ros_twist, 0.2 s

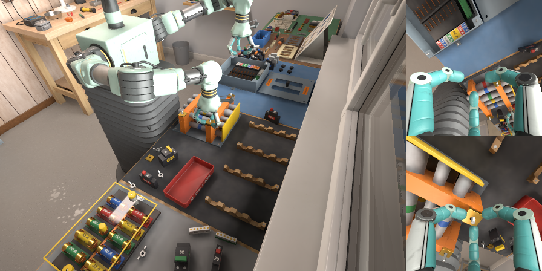R 478 -43 865, 0 0 -100, 2 -100 0, 31, tips 0 -23 132, 21 12 132, -21 11 132. L 448 341 1010, 0 0 -100, 100 0 0, 42, tips 0 29 132, 25 -14 133, -25 -15 132. Base. Camera 812 -667 1492, -36 61 -70, 88 48 -4

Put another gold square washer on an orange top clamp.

right_twist: {linear: {x: 0.000, y: 0.001, z: -0.009}, angular: {x: 0.00, y: 0.00, z: 0.00}}
right_gripper: {position: 0.016}
right_thumb: {thumb_x: 0.000, thumb_y: 0.000, thumb_z: 0.000}
right_index: {index_x: 0.000, index_y: 0.000, index_z: 0.000}
right_middle: {middle_x: 0.000, middle_y: 0.000, middle_z: 0.000}
left_twist: {linear: {x: 0.000, y: 0.000, z: 0.000}, angular: {x: 0.00, y: 0.00, z: 0.00}}
left_gripper: {position: 0.042}
left_thumb: {thumb_x: 0.000, thumb_y: 0.000, thumb_z: 0.000}
left_index: {index_x: 0.000, index_y: 0.000, index_z: 0.000}
left_middle: {middle_x: 0.000, middle_y: 0.000, middle_z: 0.000}
cmd_vel: {linear: {x: 0.000, y: 0.000}, angular: {z: 0.00}}
